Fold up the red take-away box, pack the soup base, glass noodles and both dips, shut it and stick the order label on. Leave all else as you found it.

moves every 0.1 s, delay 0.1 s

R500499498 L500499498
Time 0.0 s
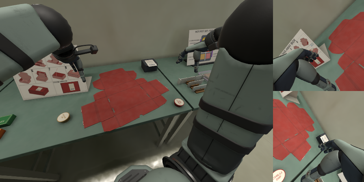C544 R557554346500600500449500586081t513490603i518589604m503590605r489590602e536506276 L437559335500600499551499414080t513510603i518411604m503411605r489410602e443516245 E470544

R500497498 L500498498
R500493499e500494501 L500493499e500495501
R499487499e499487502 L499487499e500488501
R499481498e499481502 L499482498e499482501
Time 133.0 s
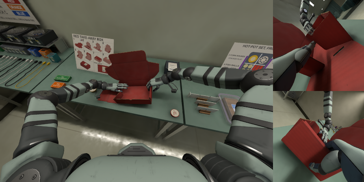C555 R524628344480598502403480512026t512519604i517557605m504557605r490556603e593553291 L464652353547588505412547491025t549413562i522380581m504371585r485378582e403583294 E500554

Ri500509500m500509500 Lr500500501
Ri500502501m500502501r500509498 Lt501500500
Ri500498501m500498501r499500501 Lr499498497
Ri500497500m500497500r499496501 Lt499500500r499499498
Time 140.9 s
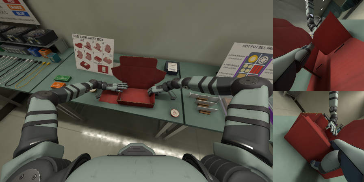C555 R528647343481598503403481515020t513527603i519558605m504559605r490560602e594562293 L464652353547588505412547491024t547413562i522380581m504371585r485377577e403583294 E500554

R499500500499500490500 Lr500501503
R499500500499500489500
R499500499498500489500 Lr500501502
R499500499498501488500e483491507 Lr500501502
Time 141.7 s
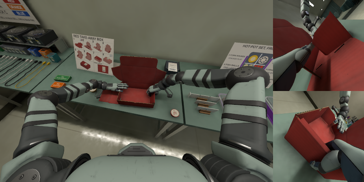C555 R528647343502600500401502515019t513525604i516556604m503557603r490557601e586555297 L465652354547588505412547491024t547413562i522380581m504371585r485378581e403583294 E500554

R503500500501501507500
R502500499501501507500
R501500499501500507500 Lr499502502
R501500499501500507500
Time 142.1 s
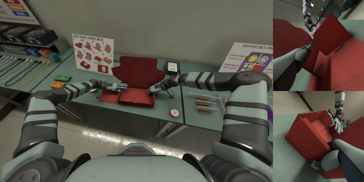C555 R528647343492600501401492515018t512526604i516557604m503558604r489558601e590558295 L464652354547588505412547491024t547413562i522380581m504371585r486379583e403583294 E500554

R501499500501501508500 Lr499501500
R501499500501501508500
R501499500502500506500t506532483i501477491m501486494r500495499 Lr500499499
hold
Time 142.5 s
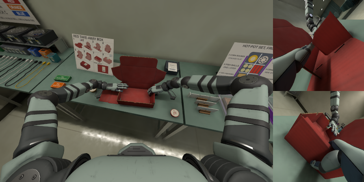C555 R528647343483599502402483515018t512527604i516557605m503558604r489559602e593562293 L464652354547588505412547491024t547413562i522380581m504371585r485380583e403583294 E500554

hold
R499499499500501501500
Rt504531485r500494498
R499499500500500500500
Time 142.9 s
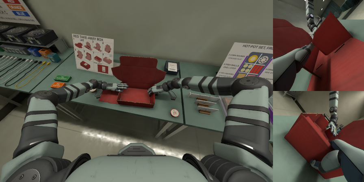C555 R528647343480598503403480514018t513527603i518557605m504558605r489559602e594562293 L464652354547588505412547491024t547413562i522380581m504371585r485378581e403583294 E500554

R499499500500500496500 Lr500501502
R499499500499501492500
R498500500498501489500 Lr500501501
R498501500498500489500 Lr500503503
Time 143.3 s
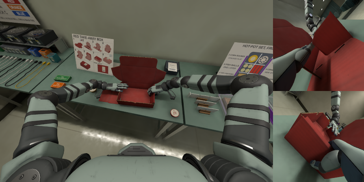C555 R528647343487599502402486514018t513527604i518557605m504558604r489558601e592560294 L464652354547588505412547491024t547413562i522380581m504371585r485378581e403583294 E500554

R499501500498500488500t505533483 Lr500501501
R499501499499501490500
R500501499500501496500
R502501499500500503500 Lr499499497
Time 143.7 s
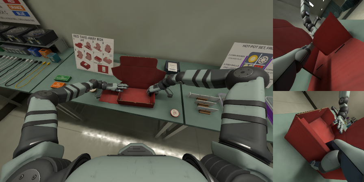C555 R528647343502600500401502515017t513526604i518555604m504556603r489556601e585555297 L465651354547588505412547491024t547413562i522380581m504371585r486380585e403583294 E500554

R503500499500500506500t505535482i499480492m500489496r500498500 Lr499499497
R502500499501500507500 Lr499499497
R502500499501500507500 Lr499499497
R502500499501500507500 Lr499499496
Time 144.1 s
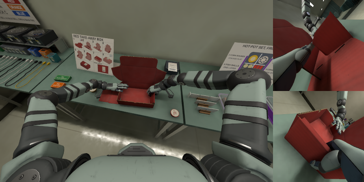C555 R528647343497600500401497515017t513526604i517555604m503556604r489556601e588557296 L465651354547588505412547492024t547413562i522380581m504371585r485380584e403583294 E500554

R501500500501501507500t505533483m501488495r501496499
R501500500501501507500 Lr500500497
R501499500501500508500 Lr500498496
R501499499501500507500 Lr500499499
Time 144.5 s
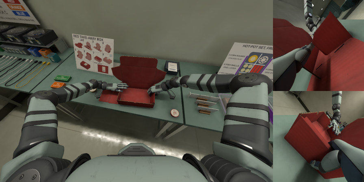C555 R528647343487599502402487515017t513527604i516556605m504556604r489557601e592560294 L464652354547588505412547491024t547413562i522380581m504371585r485379581e403583294 E500554

R500499499501501505500
Lr501501502
hold
hold
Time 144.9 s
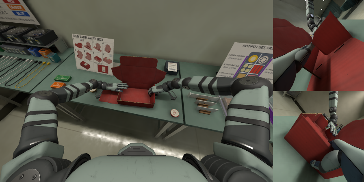C555 R528647343480598503403480515017t513527604i517556605m504557604r490558602e594562293 L464652353547588505412547491024t547413562i522380581m504371585r485378579e403583294 E500554

R499499500500500496500 Lr500501502
R498499500499500491500
R498500500499500489500
R498500500498500489500e486492507 Lr500499499
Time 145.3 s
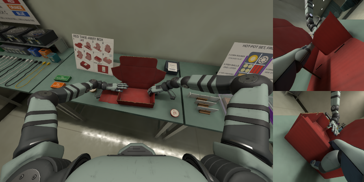C555 R528647343486599502402486514017t513527604i517556605m504557604r490557602e591560294 L464652354547588505412547491024t547413562i522380581m504371585r485378581e402583294 E500554

R498500500498501488500 Lr500499500
R498501500499501489500
R500501499500500496500
R501500499500500503500 Lr500503504
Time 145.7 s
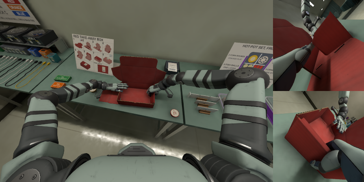C555 R528647343502600500401502515016t513526604i517554604m504555603r490556601e585555297 L464652354547588505412547491024t547413562i522380581m504371585r485377580e403583294 E500554

R502500499500501506500
R502500499501501506500 Lr499503503
R501500499501500507500 Lr499501501
R501500499501500507500 Lr499501501
